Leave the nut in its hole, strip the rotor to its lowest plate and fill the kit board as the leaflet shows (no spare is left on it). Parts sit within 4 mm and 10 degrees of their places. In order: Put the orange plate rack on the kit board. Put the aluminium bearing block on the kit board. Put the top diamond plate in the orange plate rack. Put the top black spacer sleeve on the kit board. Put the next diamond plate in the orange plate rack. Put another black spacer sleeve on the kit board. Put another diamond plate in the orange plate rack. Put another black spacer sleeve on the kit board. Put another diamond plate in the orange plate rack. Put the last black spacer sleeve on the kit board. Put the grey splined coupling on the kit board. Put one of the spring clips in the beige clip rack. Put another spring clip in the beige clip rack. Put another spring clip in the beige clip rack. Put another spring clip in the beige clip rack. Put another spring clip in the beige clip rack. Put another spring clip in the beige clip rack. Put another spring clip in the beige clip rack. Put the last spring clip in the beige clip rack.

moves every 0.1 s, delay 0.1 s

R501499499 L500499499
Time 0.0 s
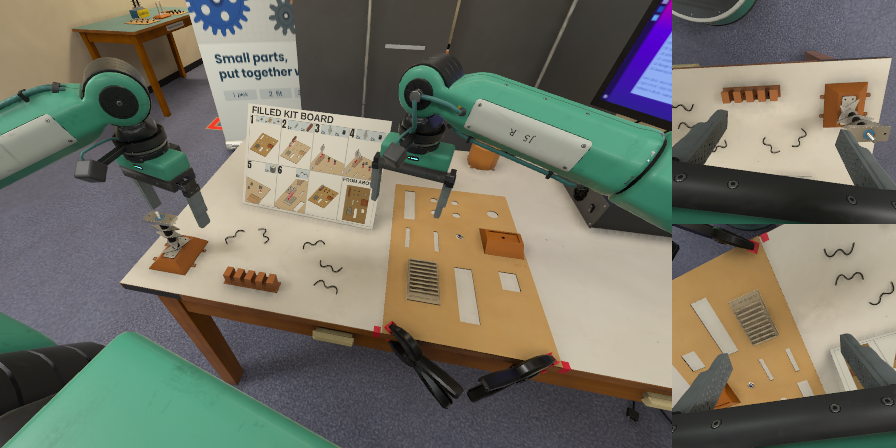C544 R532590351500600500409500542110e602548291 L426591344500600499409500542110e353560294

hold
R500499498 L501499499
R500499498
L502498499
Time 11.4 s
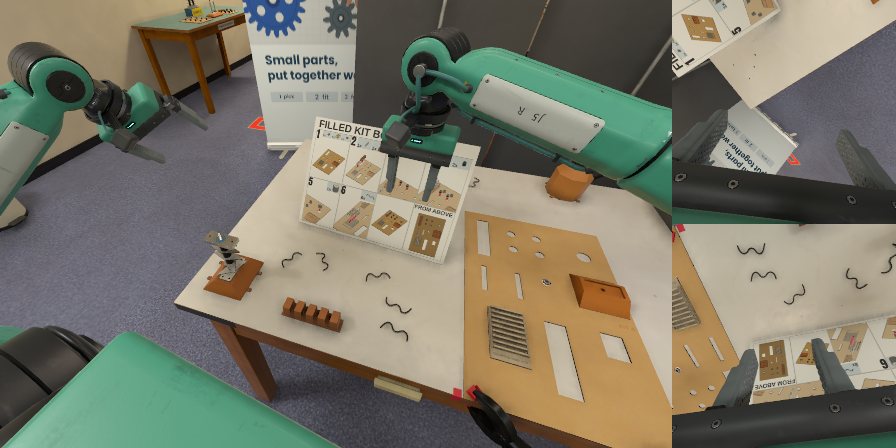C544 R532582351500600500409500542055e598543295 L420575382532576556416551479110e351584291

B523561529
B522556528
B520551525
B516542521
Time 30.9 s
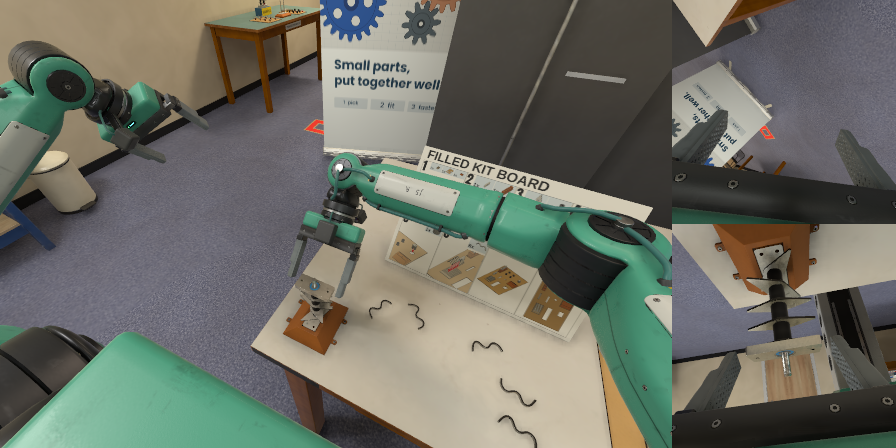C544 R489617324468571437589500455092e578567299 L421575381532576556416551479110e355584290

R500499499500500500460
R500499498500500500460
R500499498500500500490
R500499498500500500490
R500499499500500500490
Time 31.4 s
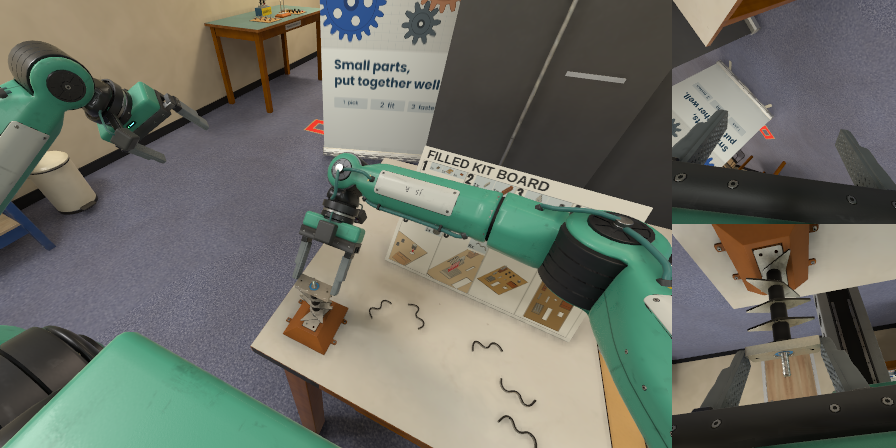C544 R489617324468571437589499455071e578567299 L421575381532576556416551479110e355584290

hold
hold
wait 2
R501495498
R501490498
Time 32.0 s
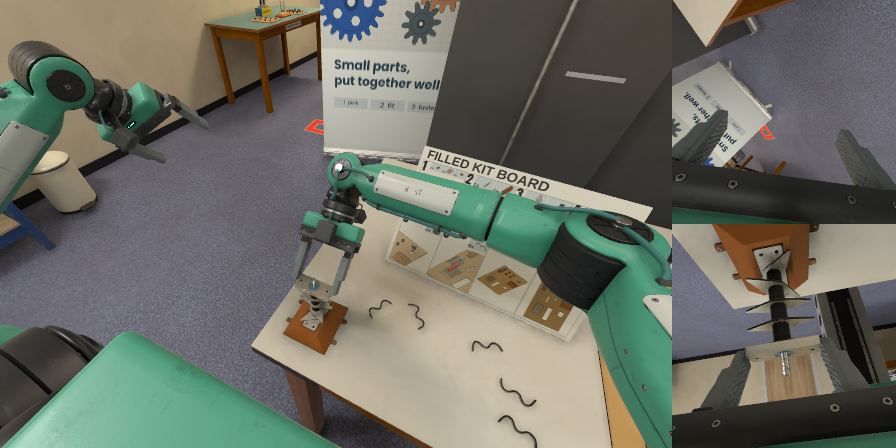C544 R489616324468571437589499455071e578567299 L421575381532576556416551479110e355584290

R501482499
R501475499
R504467498501500501500
R510464497503501502500
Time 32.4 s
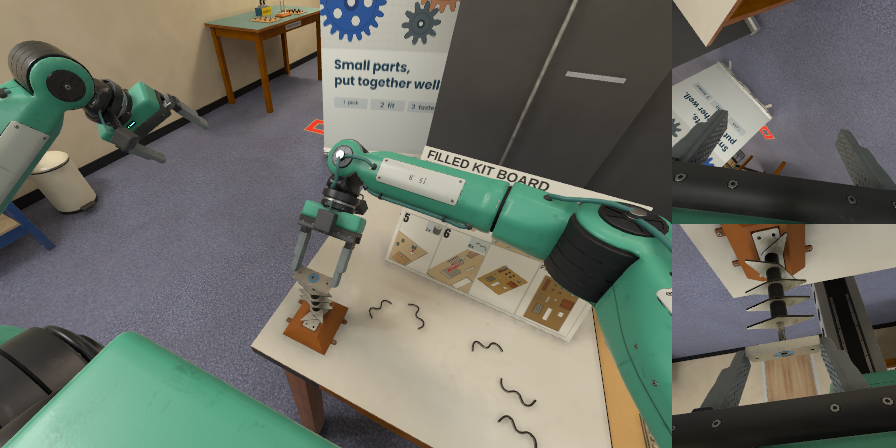C544 R490607324468571437589500455071e579562299 L421575381532576556416551479110e355584290

R522466495507502504500
R535473493510503505500
R549482492514504508500
R558491490516503509500
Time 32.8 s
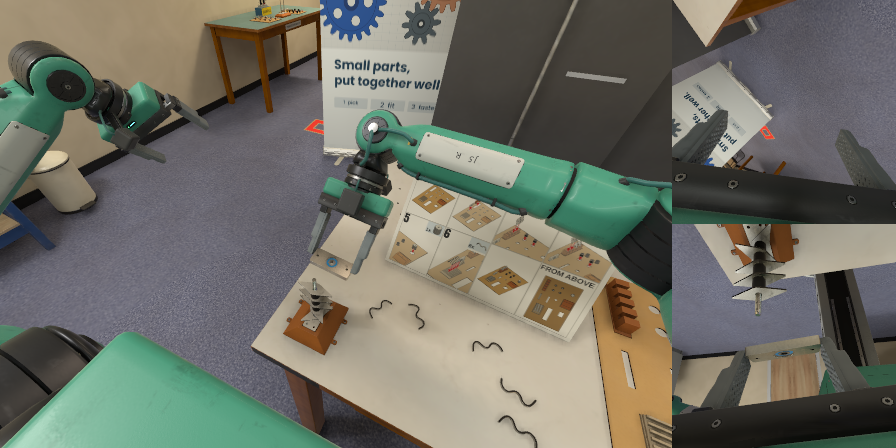C544 R503596322460577450587513452071e599555293 L421575381532576556416551479110e355584290

R563496489518502510500
R564498489520500510500
R564499489521498509500
R564500489521497508500
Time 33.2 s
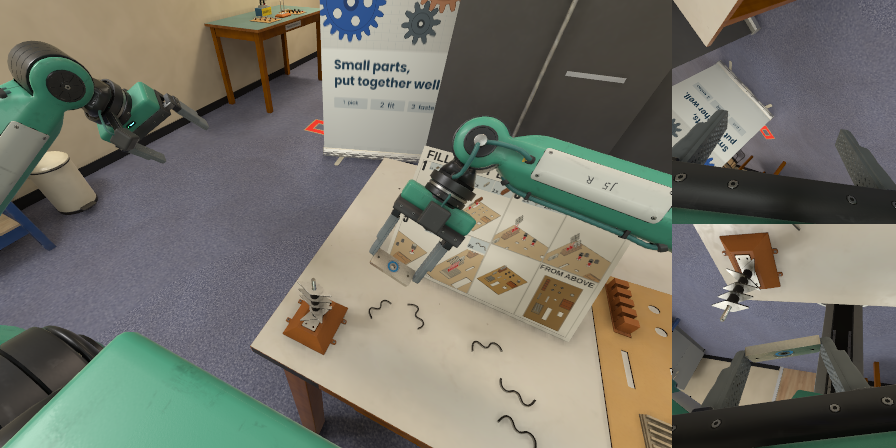C544 R529595318448581473583539459071e628558273 L421574381532576556416551479110e355584290

R564500489521495507500
R565499489521494507500
R565499488522492506500
R566499488523490505500
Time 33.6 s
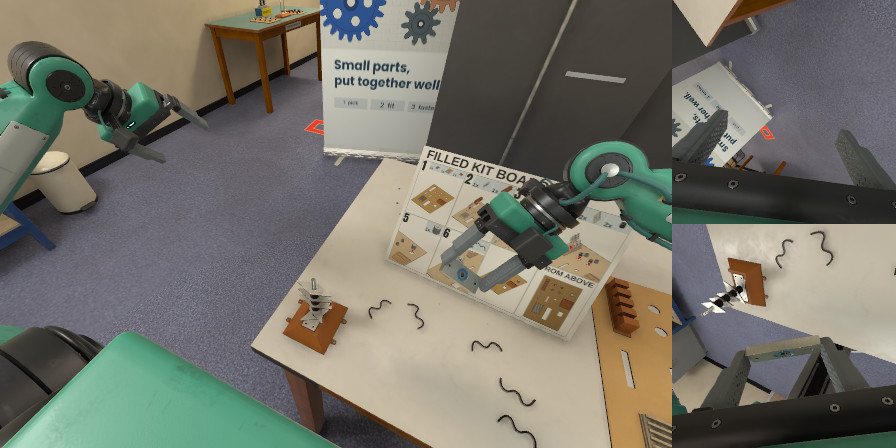C544 R557595314441581494580557482071e647563246 L420575382532576556416551479110e355584290

R565499488523488503500e524508437
R566500488524487502500e518506439
R565501488524486501500e513504443
R565504488525485499500
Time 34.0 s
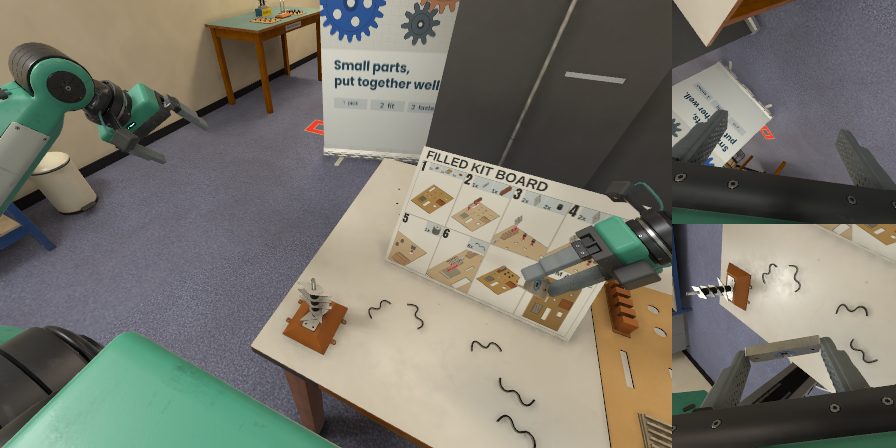C544 R584595309438578511578560517071e656566219 L420575382532576556416551479110e355584291

R565512488525483498500
R566523487526482497500
R566534487526481496500
R566542488527480494500
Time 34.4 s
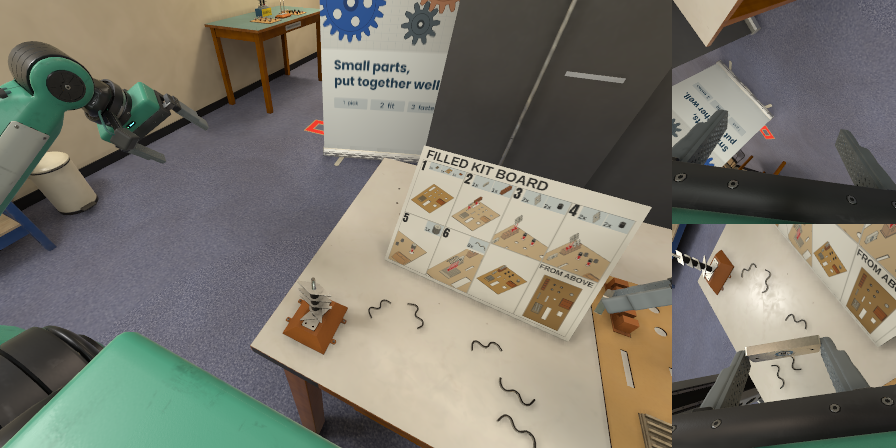C544 R612604304437574523571543556071e657570199 L420574382532576556416551479110e355584291

R563547488526479492500
R560549488525479491500
R549550490521482492500e498510495
R537549492517485494500
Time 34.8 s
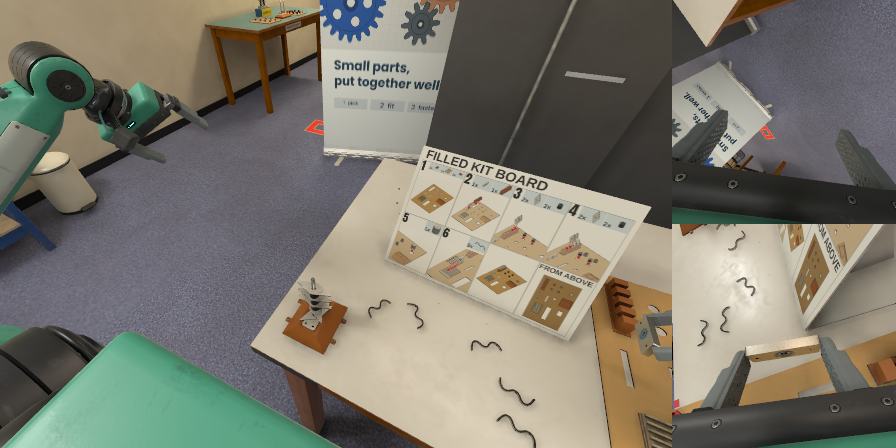C544 R637625299437571531553511584071e656574192 L420574382532576556416551479110e354584291

R521542495510491496500
R510534498505495497500
R503523499
R500513499
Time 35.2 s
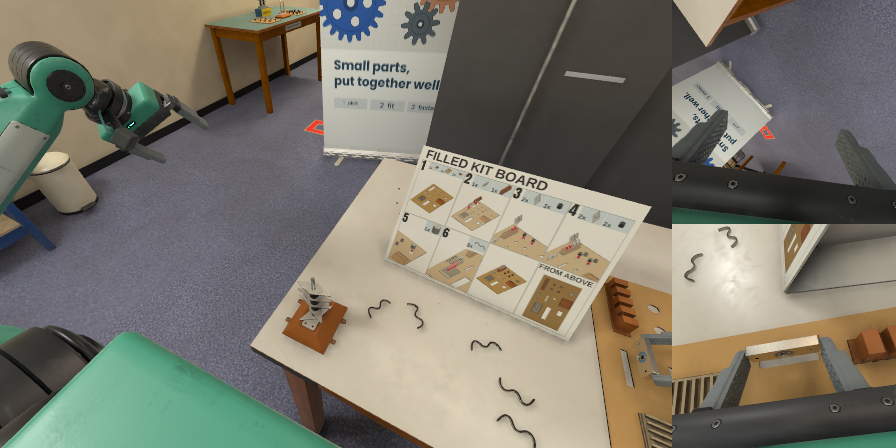C544 R643640298437571531545500589071e655579193 L420574382532576556416551479110e354584291

R500505499
hold
hold
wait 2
R499499499
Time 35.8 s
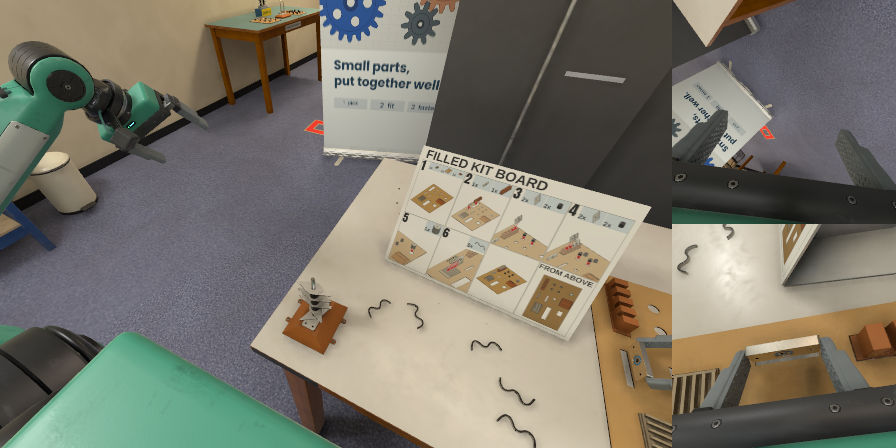C544 R643641298437571531545500589071e655579194 L420574382532576556416551479110e354584291

hold
R499499500
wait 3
R499501498
R499503498
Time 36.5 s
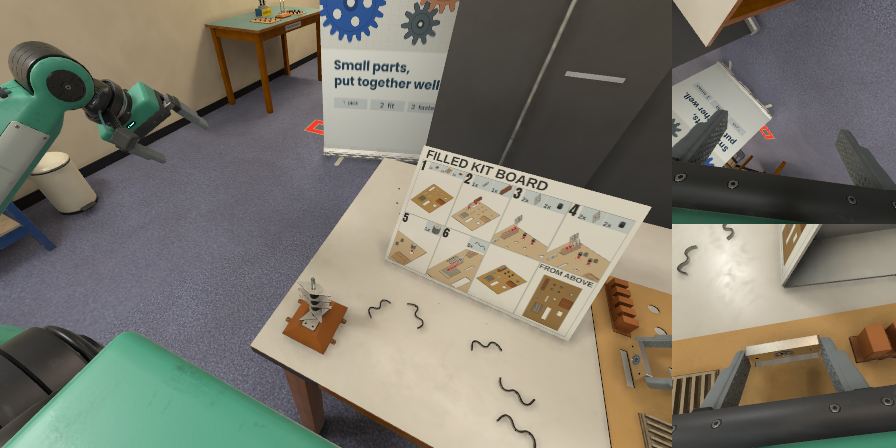C544 R643641298437571531545500589071e655580194 L420574382532576556416551479110e354584291

R499504499500500499500
R500504499
R500504499
R500504499
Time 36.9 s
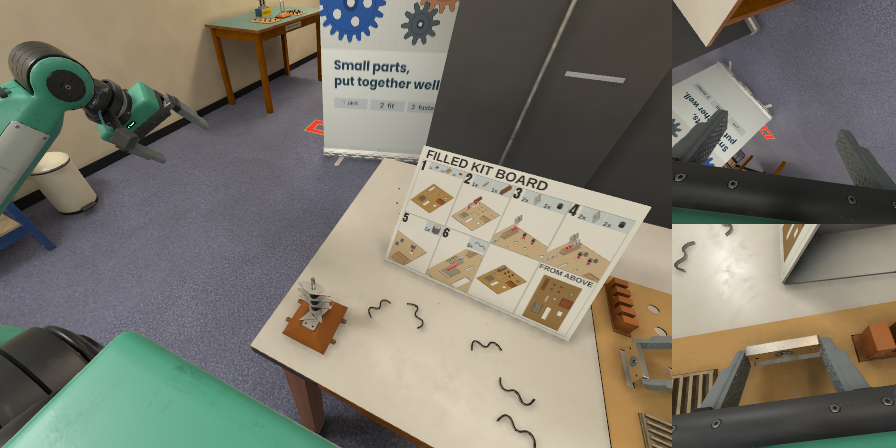C544 R643643298438572531545500589071e655580194 L420574382532576556416551479110e354584291

R499505499
R499506499
R500505499
hold
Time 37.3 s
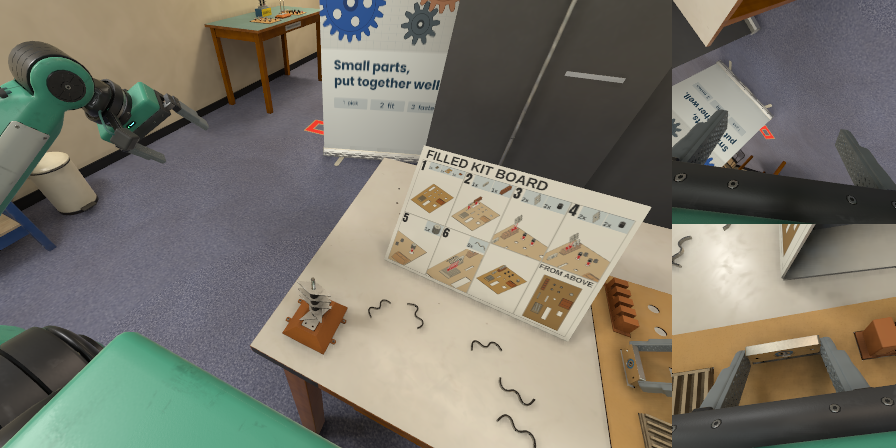C544 R643646298438572531545500589071e654581194 L420574382532576556416551479110e354584291

hold
hold
R499500500500501500514
hold
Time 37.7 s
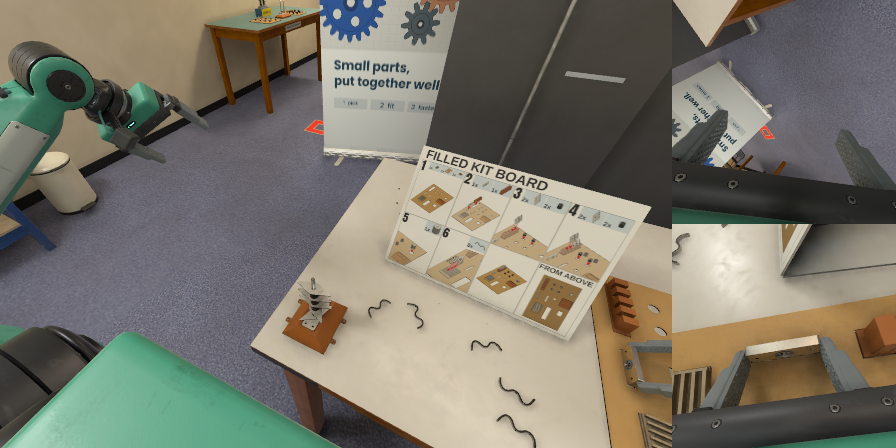C544 R643646298438572532545500589071e654581194 L420574382532576556416551479110e354584291

R500500499500500500500
R500499499
R500496499
R500492499
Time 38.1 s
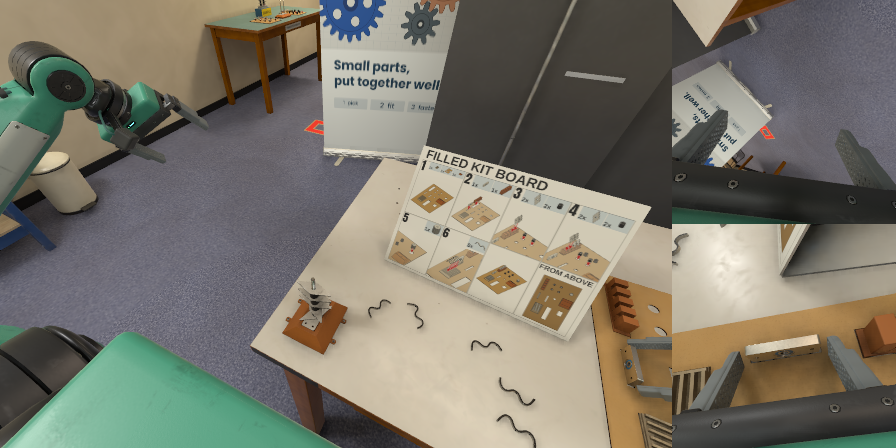C544 R643646298438572532545500589085e654581194 L420574382532576556416551479110e354584291

R501485498
R501477498
R502468498
R502462498
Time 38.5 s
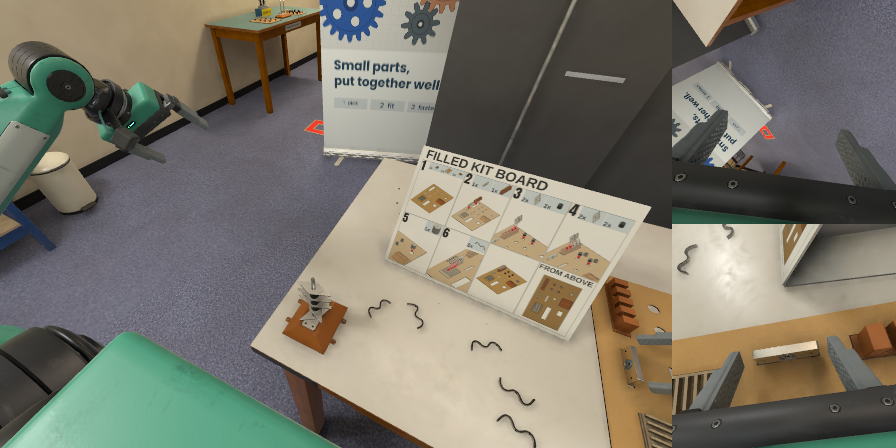C544 R644637298438572532546500589085e655578192 L420574382532576556416551479110e354584291

R502458498
R502456498
R497456497501498499500
R490456495503496498500e501485492
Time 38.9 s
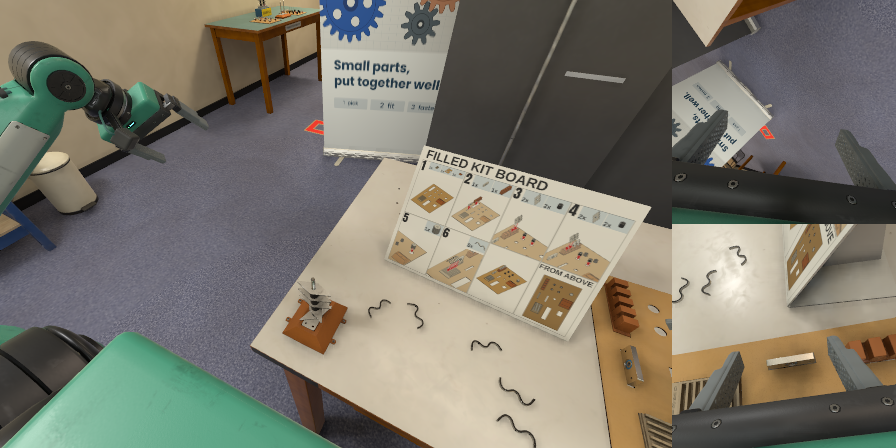C544 R644620297438572532545499589085e656573190 L420574382532576556416551479110e354584291

R477457493506493497500e501484491
R462461490510489496500
R448467489513484494461
R439475489516481493500
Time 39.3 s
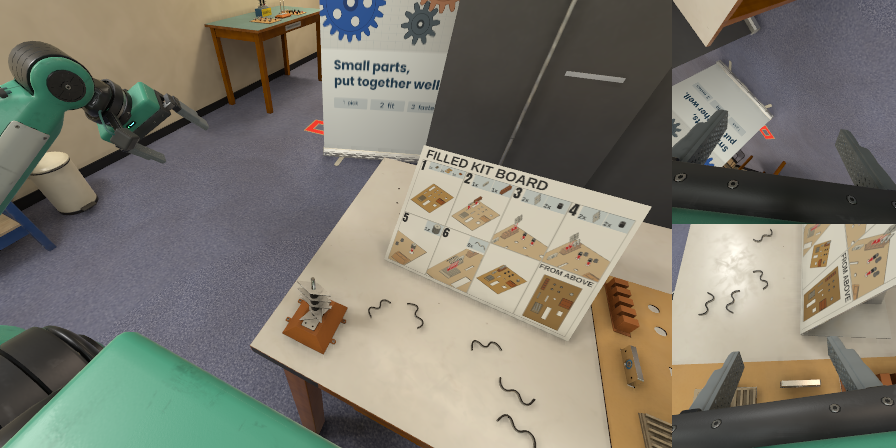C544 R630604294438572531530485594078e655567184 L420574382532576556416551479110e354584291

R432484492519478492500
R431493494520477491500
R431498496521476490500
R432499498522475490500
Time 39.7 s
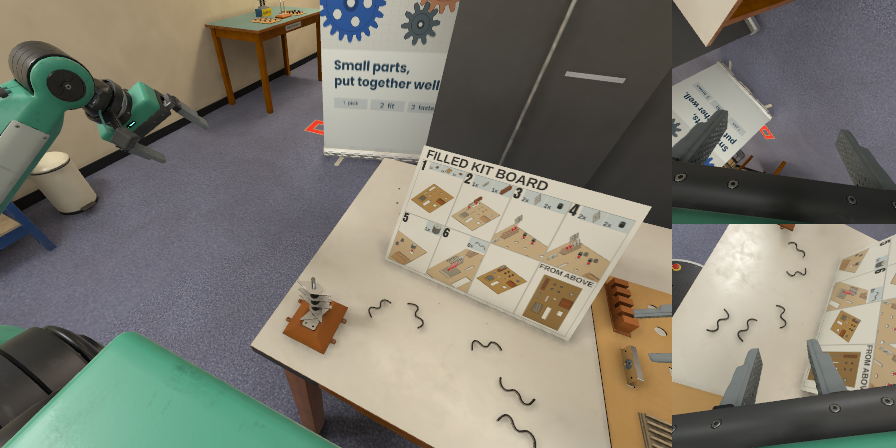C544 R601600292438572531495457590046e656567184 L421574382532576556416551479110e355584291

R432499501523473490500
R433500504523473490500e502514539
R433500507524472489500
R434499509526471488500
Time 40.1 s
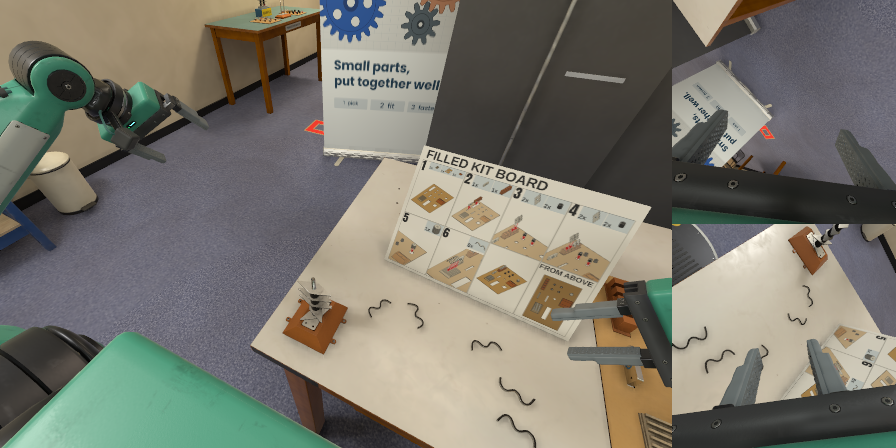C544 R573600294437572531455435561046e656574199 L421574382532576556416551479110e355584291

R434499511527470488500
R434498513527470488500
R435499516528469487500e480517575
R435499519529468487500e473513577
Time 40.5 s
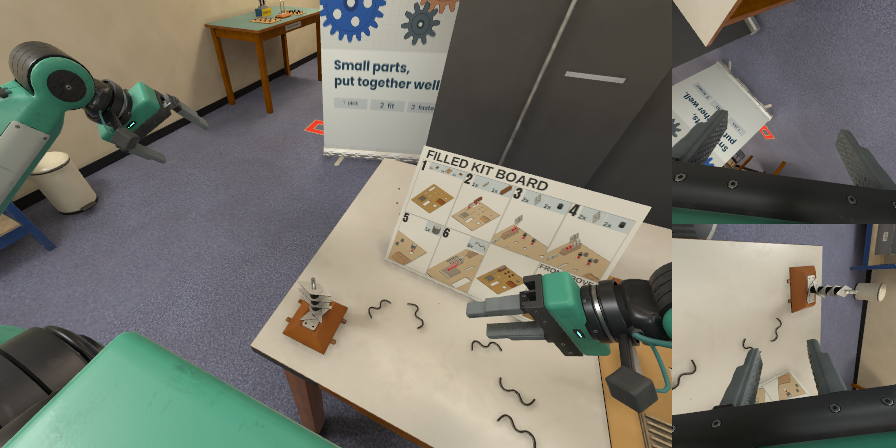C544 R545600300437571531426432506046e651583228 L420575382532576556416551479110e355584291

R436499521530467487500e466507576
R436499523531466486500
R438499525531465485500
R440499527531465485500
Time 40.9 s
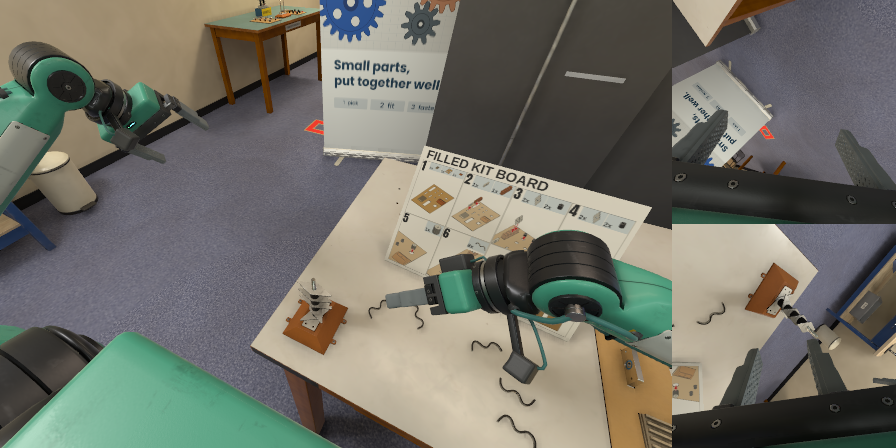C544 R517600310436571530428460443046e635584259 L421575382532576556416551479110e355584290

R448501526529469487500
R458504522524475490500
R472511516517482493500
R485521509510490496500
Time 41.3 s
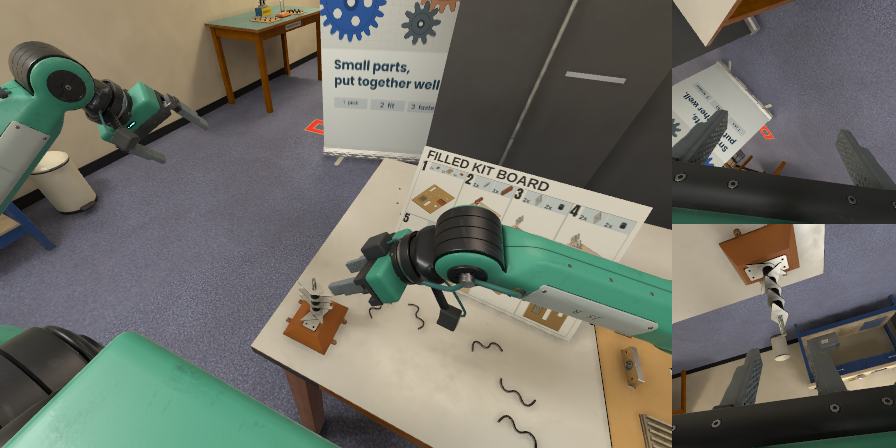C544 R499602319436571530453496412046e621582276 L421575382532576556416551479110e355584290

R495525504504496498500
R500521501
R501513500500500500500
hold
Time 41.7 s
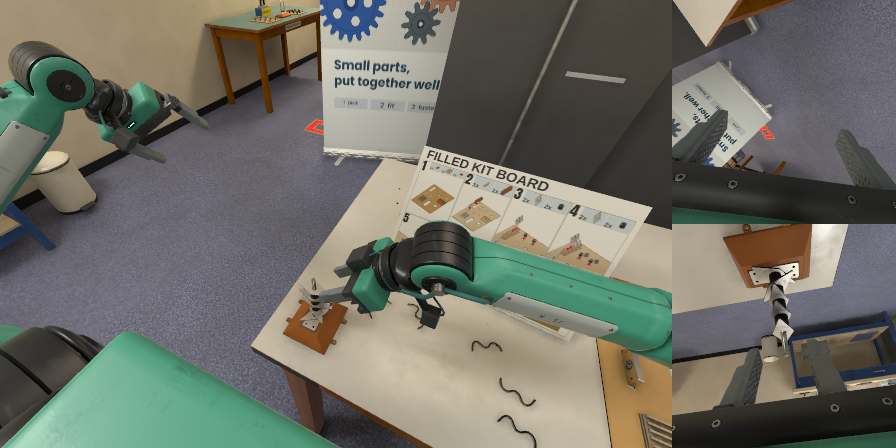C544 R497611320436571530457500410046e619586275 L421575382532576556416551479110e355584290

R501501499
hold
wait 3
R501499498
hold
